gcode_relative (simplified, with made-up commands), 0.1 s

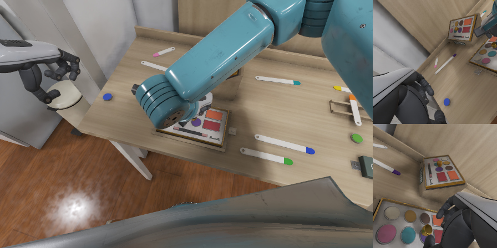R 396 -88 43, 6 0 -100, 53 -85 3, 24, tips 17 20 106, 16 74 108, 6 43 74. L 450 199 163, 0 0 -100, -82 57 0, 21, tips 17 -22 106, 17 -72 108, 6 -43 74. Base. Camera 143 -13 466, 47 -9 -88, -19 -98 0

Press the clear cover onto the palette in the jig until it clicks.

T1 G91 G1 X0.2 Y0.1 Z16.6 A0.0 B0.0 C0.0 S29.0
T2 G91 G1 X0.0 Y0.0 Z0.0 A0.0 B0.0 C0.0 S21.5
